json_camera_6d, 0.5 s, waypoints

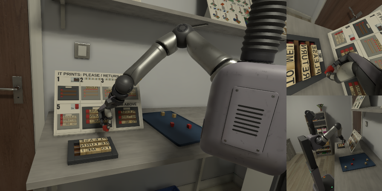R -156 125 714, 1 98 17, -82 -9 56, 7, tips 13 25 104, 13 53 106, 6 38 53, -8 36 47. Base. Camera 379, 10 -97 -23
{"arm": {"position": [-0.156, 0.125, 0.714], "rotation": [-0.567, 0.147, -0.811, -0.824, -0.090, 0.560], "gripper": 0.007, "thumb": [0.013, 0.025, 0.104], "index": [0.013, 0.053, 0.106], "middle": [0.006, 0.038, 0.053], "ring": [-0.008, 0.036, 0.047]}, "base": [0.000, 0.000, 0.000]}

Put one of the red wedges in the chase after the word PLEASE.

{"arm": {"position": [-0.251, 0.142, 0.661], "rotation": [-0.903, 0.007, -0.429, -0.428, -0.080, 0.900], "gripper": 0.000, "thumb": [0.014, 0.036, 0.101], "index": [0.014, 0.041, 0.102], "middle": [0.006, 0.038, 0.053], "ring": [-0.008, 0.035, 0.048]}, "base": [0.000, 0.000, 0.000]}
